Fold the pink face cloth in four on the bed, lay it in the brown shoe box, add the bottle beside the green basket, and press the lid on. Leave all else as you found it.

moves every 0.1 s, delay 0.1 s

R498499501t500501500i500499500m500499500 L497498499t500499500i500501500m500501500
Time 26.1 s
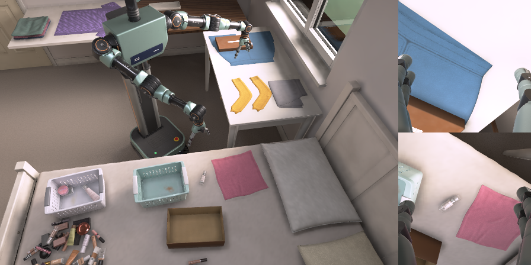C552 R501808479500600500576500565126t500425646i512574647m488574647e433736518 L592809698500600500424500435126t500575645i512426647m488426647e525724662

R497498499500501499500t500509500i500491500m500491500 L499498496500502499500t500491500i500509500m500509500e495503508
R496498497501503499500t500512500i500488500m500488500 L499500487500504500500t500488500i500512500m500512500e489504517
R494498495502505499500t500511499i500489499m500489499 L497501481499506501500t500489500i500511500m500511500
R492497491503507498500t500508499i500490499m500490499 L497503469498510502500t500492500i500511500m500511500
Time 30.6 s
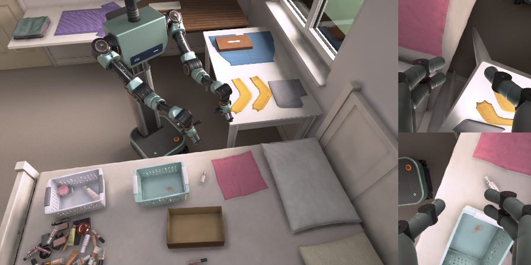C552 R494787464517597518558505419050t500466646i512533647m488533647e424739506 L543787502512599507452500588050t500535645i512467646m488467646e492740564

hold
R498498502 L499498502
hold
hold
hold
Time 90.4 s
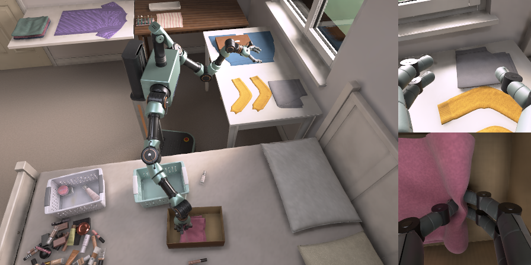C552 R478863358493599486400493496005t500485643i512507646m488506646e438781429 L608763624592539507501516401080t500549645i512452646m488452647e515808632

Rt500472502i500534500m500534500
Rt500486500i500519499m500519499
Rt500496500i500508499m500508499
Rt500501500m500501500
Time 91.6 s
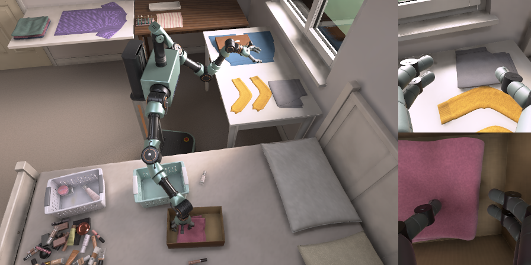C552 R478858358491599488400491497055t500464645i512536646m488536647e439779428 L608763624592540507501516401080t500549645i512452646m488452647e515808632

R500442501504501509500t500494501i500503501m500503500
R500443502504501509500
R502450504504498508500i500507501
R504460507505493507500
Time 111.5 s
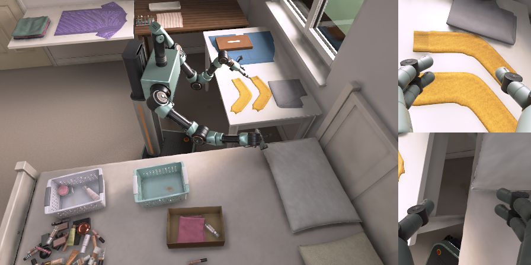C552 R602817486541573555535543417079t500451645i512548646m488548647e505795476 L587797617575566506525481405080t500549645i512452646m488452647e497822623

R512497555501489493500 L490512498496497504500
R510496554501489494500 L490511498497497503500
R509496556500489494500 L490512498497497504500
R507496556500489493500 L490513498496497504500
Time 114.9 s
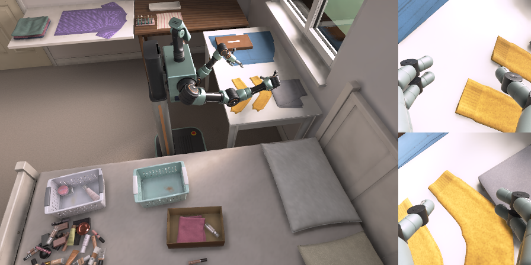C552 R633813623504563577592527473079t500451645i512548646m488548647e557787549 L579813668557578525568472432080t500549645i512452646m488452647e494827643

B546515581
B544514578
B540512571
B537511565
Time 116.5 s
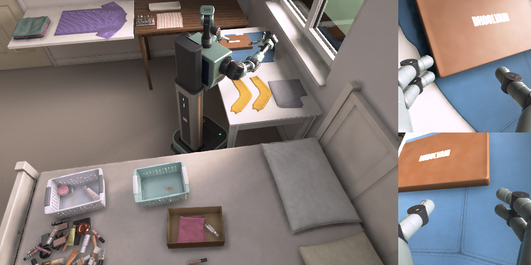C552 R624813738461563567592527528079t500451645i512548646m488548647e601786635 L554813746534578553594473481080t500549645i512452646m488452647e497827679

B543485551
B530490536
B514495518
hold
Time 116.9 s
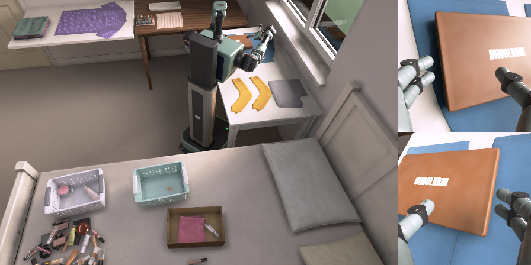C552 R620814764451563560587527542079t500451645i512548646m488548647e612787657 L549813761525578557596473495080t500549645i512452646m488452647e502827686

hold
hold
hold
hold
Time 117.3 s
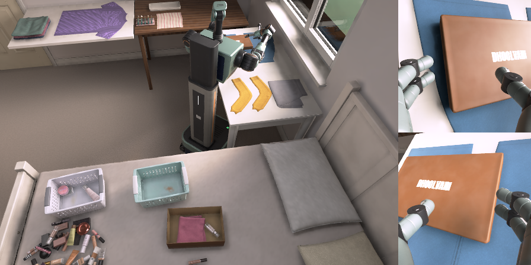C552 R618813764451563560586527543079t500451645i512548646m488548647e612787658 L548813760525578557596472496080t500549645i512452646m488452647e502827686

hold
hold
hold
hold
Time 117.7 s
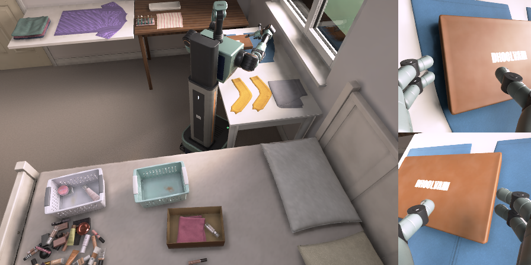C552 R619813765451563560586527542079t500451645i512548646m488548647e612787659 L548813761525578557596472496080t500549645i512452646m488452647e502827686

hold
R501508498 L502508499
R502517498 L504517498499500500500
R503527497 L507526497
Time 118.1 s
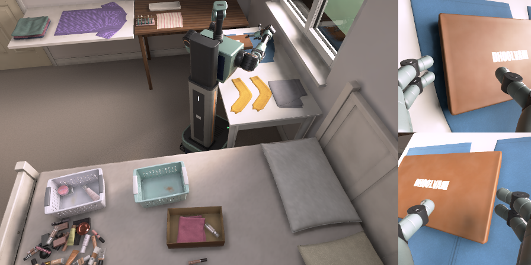C552 R619815764451563560586527542079t500451645i512548646m488548647e612787658 L549815761525578557596472496080t500549645i512452646m488452647e502828685

R502530497 L508530497499499500500
R500529497499500500500 L506529498
R498521498 L504521499
R497515498 L502516499
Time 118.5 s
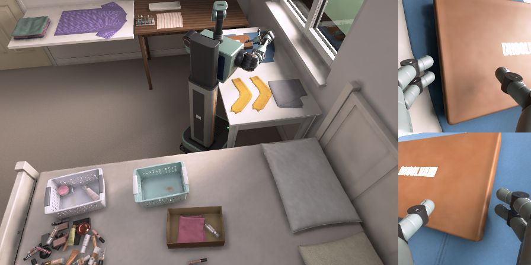C552 R620827764451563559586528542079t500451645i512548646m488548647e613788658 L551827760524579556596473497080t500549645i512452646m488452647e503830677

R497512498 L501511499
R498506498 L500506499
hold
R499501498
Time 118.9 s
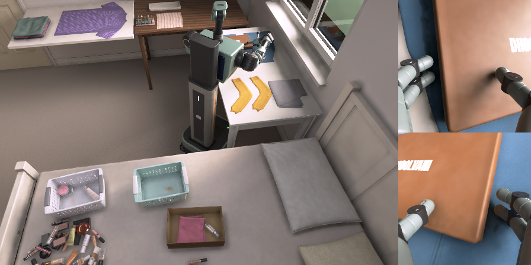C552 R619831764451563560586527542079t500451645i512548646m488548646e613788657 L552831760524579556596473497079t500549645i512452646m488453647e502830674

hold
L501500500500500500500m500499500
R496500498 L503500500
R493498497 L507499501
R490498497 L509499501m500499500
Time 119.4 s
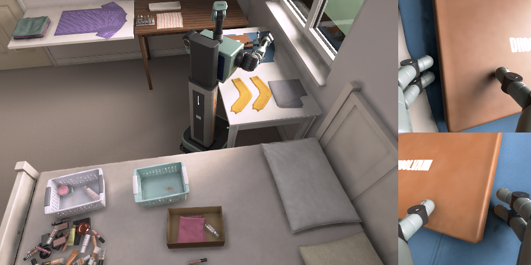C552 R619831764451563560587527542079t500451645i512548646m488548646e613789657 L552831760524579556596473497080t500549645i512452646m488452647e503830673

R491499498 L508499501
R495499498
Lm500501500
Lm500503500
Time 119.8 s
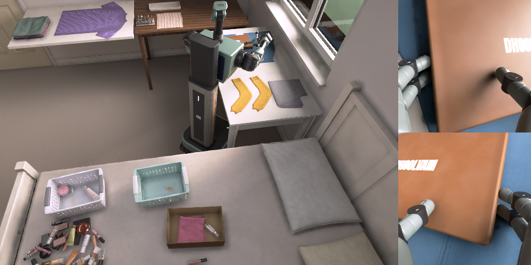C552 R616831763451564560587527542081t500451645i512550646m488550646e610792656 L555831761524579556596473497082t500549645i512450646m488450646e506830673

Ri500497501m500497501 Li500503500
R498498499 L501498499t500499500
R498491499i500496501 L501491499t500494500i500506500m500506500
R498482499m500496500 L501482499t500489500i500510501m500510501
R498474499i500495500 L501474500t500487499i500512500m500512500
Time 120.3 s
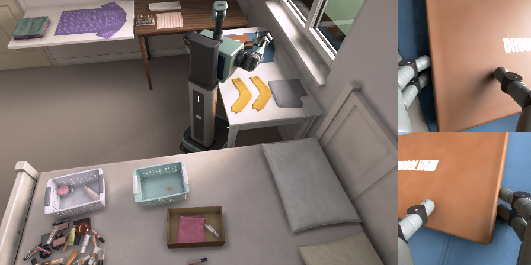C552 R616829763451564560587527542082t500451645i512550647m488550647e610792656 L555829761524579556596473497079t500547645i512450646m488450646e506830673

R497470499m500495500 L501471499t500491499i500510500m500510500
R497472499i500494500m500494500 L501473499t500495500i500508500m500508500
R497479499 L501480499t500499500i500505500m500505500
R496487499i500493500m500493500 L501489499t500501500i500504500m500504500
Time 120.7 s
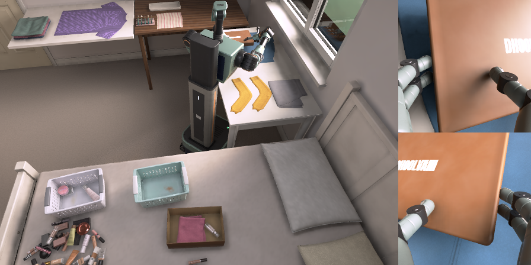C552 R617819763451564560587527541082t500451645i512550647m488551647e610791657 L555819761524579556596472497072t500541645i512452647m488452647e510827678

Ri500493500m500493500 Lt500503500i500503500m500503500
Ri500492500m500492500 Li500502500m500502500
L501498500t500504501
R497498499 Li500502500m500502500
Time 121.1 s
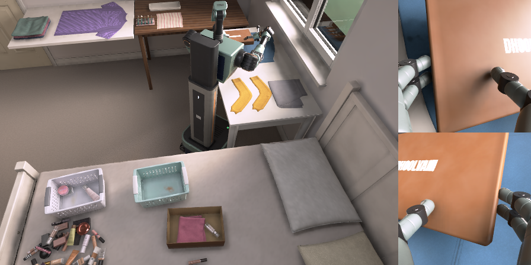C552 R616817763451564560587527541081t500451645i512549646m488549646e610791657 L555817761524579556596473497076t500544645i512450646m488450646e511827679

Rm500493500 Lt500503500 B498500496
B494500490
Lt500500499i500505501m500505501 B490500482
Lt500496500i500508500m500507500 B485501475
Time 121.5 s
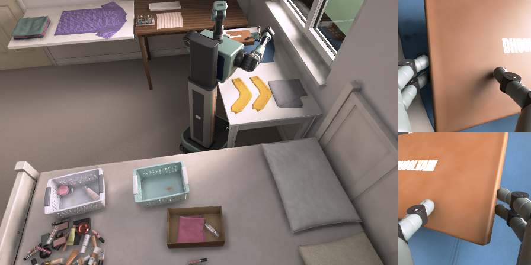C552 R618817761452564560587527540079t500451645i512547646m488547646e610791656 L557818760525579556596473496081t500547645i512449646m488448646e512827679

Lt500503500i500504500m500504500 B481501468
Li500504500m500504500 B477501460
Rm500495500 Li500505500m500505500 B474502454
Lm500506501 B470502447
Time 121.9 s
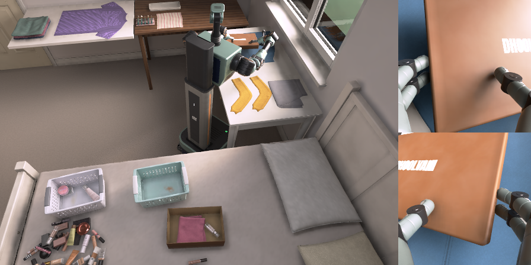C552 R627817744459564565591527531079t500451645i512547646m488547646e609791642 L566817749530579553595473486083t500548645i512448646m488448646e513827674

Li500506500m500507501 B466503441
Ri500496501m500496501 Li500507500 B462503435
Li500507501m500508501 B460503431
Li500508501 B458503427
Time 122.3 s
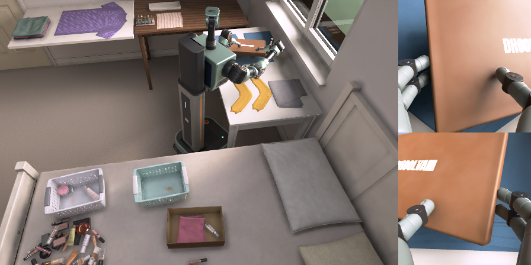C552 R639817714470564571595527515080t500451645i512548647m488548647e604791618 L579817730539579547592473470083t500549645i512450646m488450646e515827665

Ri500495500 B455504420
Lm500508500 B453505417
Li500507500 B452505416
Li500507500 B450505412
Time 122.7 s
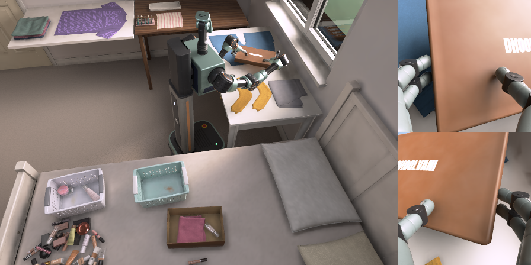C552 R647817673487564576596527494080t500451645i512549647m488549647e591791588 L592817701548579538583473450081t500549645i512451647m488451647e515827653

Ri500494500m500494500 Li500507500 B449505411
Li500507500m500507500 B449505411
B448505409
Li500507500m500507500 B450505412
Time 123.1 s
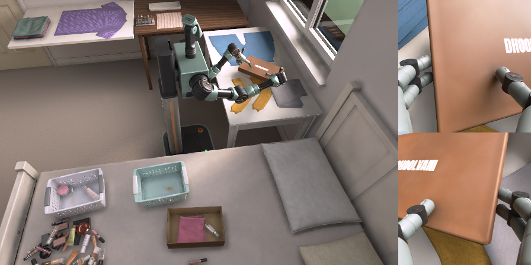C552 R644817625507564577591527470080t500451645i512548647m488548647e569791557 L598817666556579524568474431081t500549645i512452647m488452647e511827639

B449506411
B450505413
Li500507500 B451505414
Rm500494499 Lm500507500 B454504419
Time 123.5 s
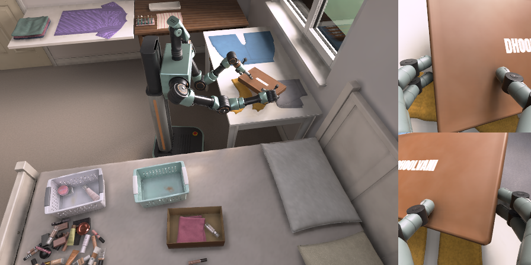C552 R629817580526564573581527448080t500451645i512548647m488548647e539791533 L595817632560579510548473417081t500549645i512452647m488452647e504827627

B456504424
Ri500493499 B458504426
Rm500494500 B461504431
B464503437
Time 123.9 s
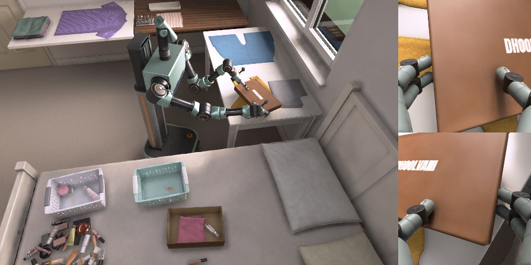C552 R608817545541564565568527432080t500451645i512548646m488548646e509791518 L586817603561579496529474408080t500549645i512452647m488452646e496827618

Ri500494500 B467502442
Rm500494501 B471502449
Ri500494501 B474502455
B479501463
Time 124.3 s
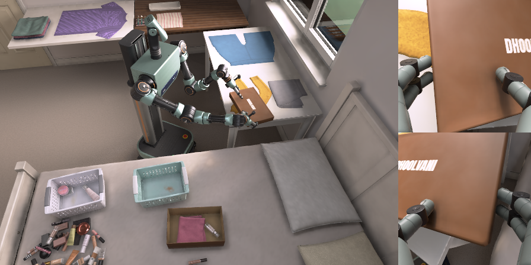C552 R587817523551564558556527422080t500451645i512548646m488548646e484791512 L575817584560579487514474405080t500549645i512452647m488452646e488827613

L500499499 B483501469
B487500477
B491500484
B495500492
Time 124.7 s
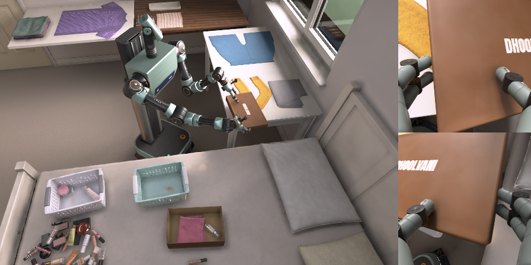C552 R576817513555564554549527417080t500451645i512548646m488548646e471791510 L568817575558579482506473404080t500549645i512452647m488452646e484827610

B499501497
B501501497
B502502495
Ri500493501 B502503492
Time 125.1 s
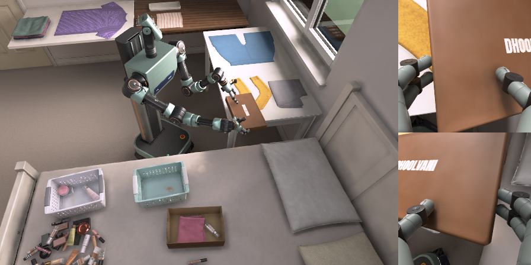C552 R575817511556564553548527417080t500451645i512548646m488548646e469791510 L568817573558579481505473404080t500549645i512452647m488452646e483827610

B503504489
B504504486
Ri500493500 B505505485
Lm500507501 B505505483
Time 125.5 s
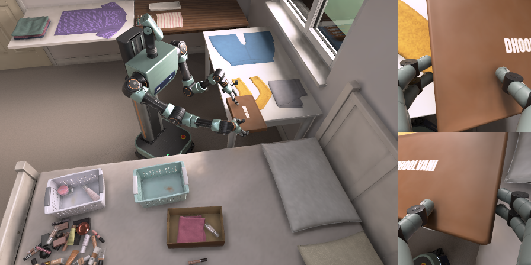C552 R574817507558564551545527415080t500451645i512548647m488548647e468791509 L569817569557579479502473404080t500549645i512452647m488452646e485827609

B505505483
Ri500493500 Li500507499 B505505483
B506506483
B506506483
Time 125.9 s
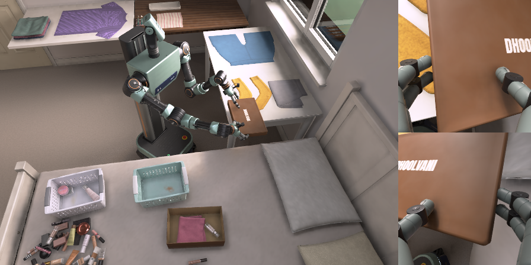C552 R573817500560564548541527413080t500451645i512548647m488548647e467791508 L571817562556579476497473404080t500549645i512452646m488452647e489827606

Li500507500 B505505484
Lm500508500 B504504486
B503504488
B503504490
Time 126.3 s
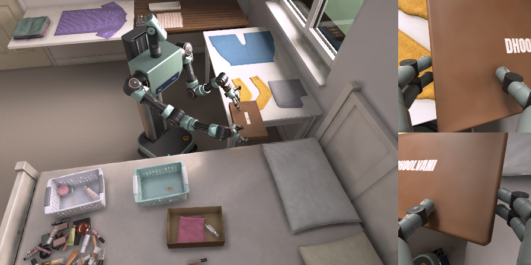C552 R571817494562564545537527411080t500451645i512548647m488548647e466791506 L572817556555579474493473404080t500549645i512452646m488452647e493827603

B502503493
Ri500493499 Li500507501m500507500 B501501496
B501500498
B501500497
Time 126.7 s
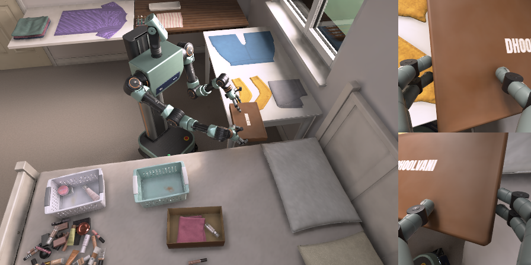C552 R571817492563564544536527411080t500451645i512548646m488548647e465791506 L573817554554579473491473404080t500549645i512452647m488452647e494827602

B501502495
B502503493
B503504490
Ri500494501 B504504487
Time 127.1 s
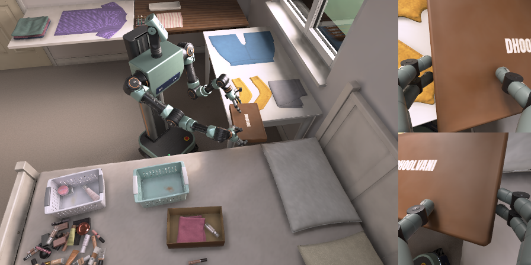C552 R570817490564564543534527410080t500451645i512548646m488548647e465791505 L573817552554579472489473404080t500549645i512452647m488452647e495827601

Li500506500m500507499 B505505485
B505505484
B505505483
Ri500493500 B505505482
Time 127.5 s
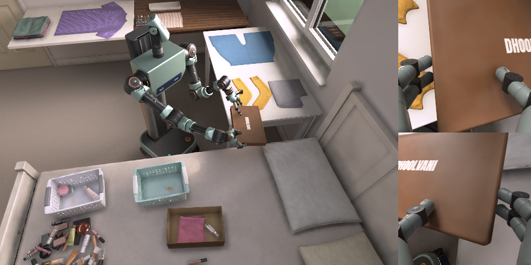C552 R568817484565564541530527409080t500451645i512548647m488548647e464791504 L574817546553579470485473405080t500549645i512452647m488452646e498827599

B505506483
B505506483
Lm500506501 B505505484
B505504485
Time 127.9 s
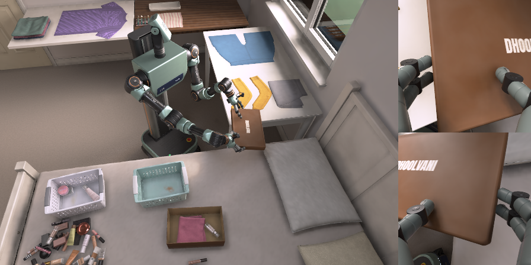C552 R566817477567564537526527407080t500451645i512548647m488548647e463791503 L574817539551579467481473406080t500549645i512452647m488452646e501827596

B504504487
B503504490
Rm500493501 B502503492
B502502495
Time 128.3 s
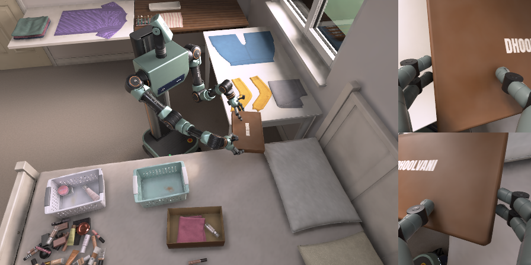C552 R564817473568564535523527406080t500451645i512548646m488548647e462791501 L575817534550579465478473406080t500549645i512452647m488452647e504827593

Lm500507500
Li500506499 B501500498
B501501496
B502502493
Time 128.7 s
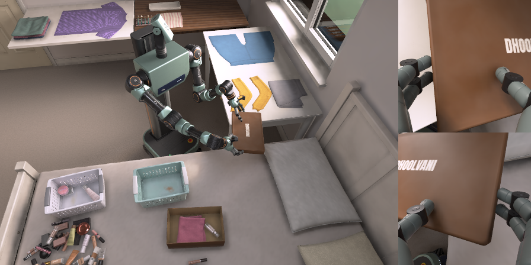C552 R563817471569564534522527406080t500451645i512548646m488548647e461791501 L575817533550579465477473407080t500549645i512452646m488452647e504827592

Rm500493500 Li500506500 B503503491
B504504488
B504505486
B504505485
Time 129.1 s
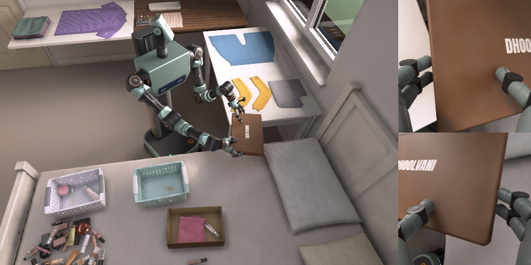C552 R562817468570564532519527406080t500451645i512548646m488548647e461791500 L575817529549579464474473407080t500549645i512452646m488452647e506827591

B505505483
Rm500494499 Li500506501 B506506482
Ri500493501 B506506482
B505506483
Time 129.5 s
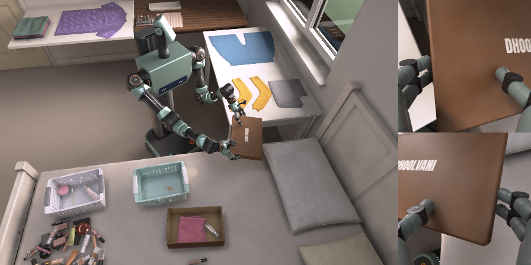C552 R558817462571564529514527405079t500451645i512548646m488548647e459791499 L574817522547579461469473409081t500549645i512452646m488452647e509827587

B505505484
B504505485
Li500507500 B504504486
B503504489
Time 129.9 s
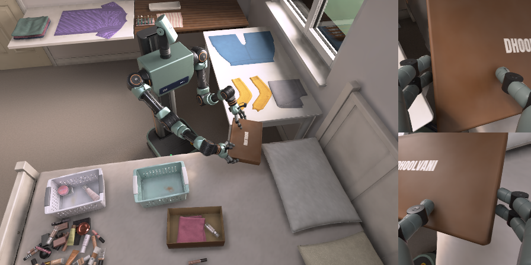C552 R555817456573564526510527404079t500451645i512548647m488548646e458791498 L574817516545579459465473410081t500549645i512452647m488452647e511827584

Ri500494500 B503503491
Rm500494501 B502502494
hold
B500500499
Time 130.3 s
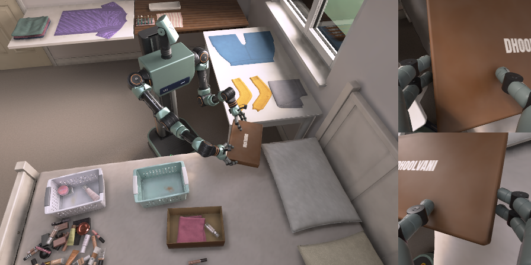C552 R554817454573564524508527404080t500451645i512548647m488548646e457791498 L574817512544579458463473411081t500549645i512452647m488452647e513827582

Rm500494500 B501501497
B502502494
Ri500493499 Lm500508500 B503503491
B503504489
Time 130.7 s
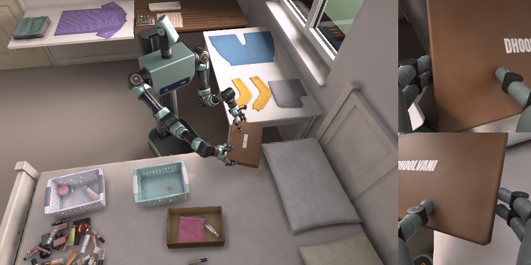C552 R553817452573564523507527404080t500451645i512548647m488548647e457791497 L573817511544579458462473411080t500549645i512452647m488452647e513827581

B504504487
Ri500494500 Li500507500 B504505485
B505505484
B505506483
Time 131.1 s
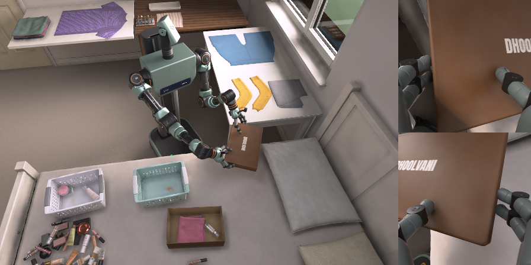C552 R549817448574564520503527404079t500451645i512548646m488548646e455791497 L572817506542579456459473413080t500549645i512452647m488452647e515827578

Rm500495500 B506506482
B506506482
B506505483
Ri500494501m500495501 B505505484
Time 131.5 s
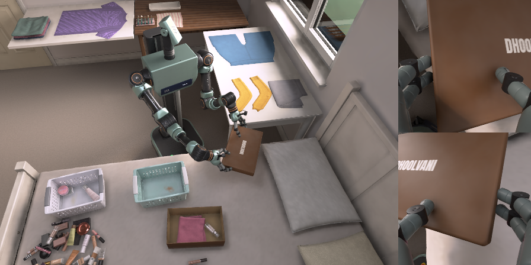C552 R545817442575564517498527404080t500451645i512548646m488548646e454791496 L571817499540579454455473415080t500549645i512452647m488452647e517827574

B504505485
B503504487
B503503490
Rm500494500 B503503492
